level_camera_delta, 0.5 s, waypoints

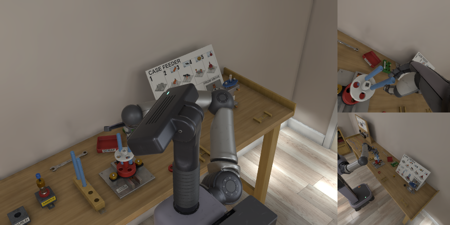R -175 852 1014, -6 100 8, -14 -8 99, 19, tips 13 23 105, 20 55 106, 6 56 105, -8 34 56. Base. Camera 1079, -2 60 80, 100 3 0

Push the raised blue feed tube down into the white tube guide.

R500500500500500500481t500506500i500493499m500492500r500500500
